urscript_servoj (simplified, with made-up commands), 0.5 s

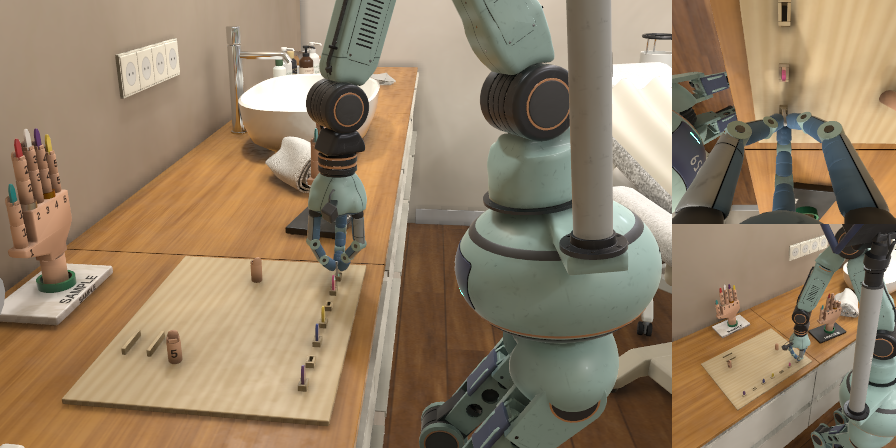R joints -24 16 139 -11 18 65, 269 131 38, 0 0 -100, 86 -51 0, 0, tips 0 -8 147, 8 6 147, -6 4 146. Torso joints 272. Base. Camera 150 1108 482, 12 -93 -36, -99 -12 -1
servoj([-0.4236, 0.2719, 2.4322, -0.1862, 0.3108, 1.1319])
rq_move(254)
set_thumb([0.000, -0.008, 0.147])
set_index([0.008, 0.006, 0.147])
set_middle([-0.006, 0.004, 0.146])
set_torso([0.272])
set_base([0.000, 0.000, 0.0000])

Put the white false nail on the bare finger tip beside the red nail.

servoj([-0.3734, 0.1335, 2.4317, -0.1163, 0.4432, 1.0224])
rq_move(255)
set_thumb([0.000, -0.002, 0.144])
set_index([0.002, 0.001, 0.143])
set_middle([-0.001, 0.001, 0.144])
